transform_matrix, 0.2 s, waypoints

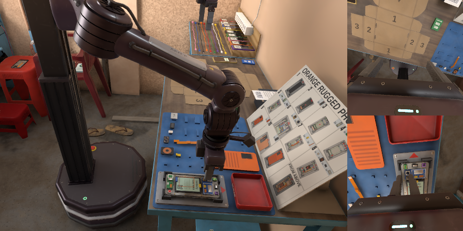R 406 -559 51, 0 0 -100, -18 -98 0, 17. L 512 16 314, 0 0 -100, 0 -100 0, 110. Base. Camera 199 -1003 607, 16 78 -60, 99 -16 6
right matrix: 0.983 -0.185 0.001 0.406 -0.185 -0.983 0.005 -0.559 0.000 -0.005 -1.000 0.051; gripper: 0.017
left matrix: 1.000 0.000 -0.002 0.512 0.000 -1.000 0.002 0.016 -0.002 -0.002 -1.000 0.314; gripper: 0.110
base: 0.000 0.000 0.000

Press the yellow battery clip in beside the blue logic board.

right matrix: 0.983 -0.185 0.000 0.384 -0.185 -0.983 0.004 -0.522 0.000 -0.004 -1.000 0.055; gripper: 0.021
left matrix: 1.000 0.000 -0.001 0.512 0.000 -1.000 0.001 0.017 -0.001 -0.001 -1.000 0.314
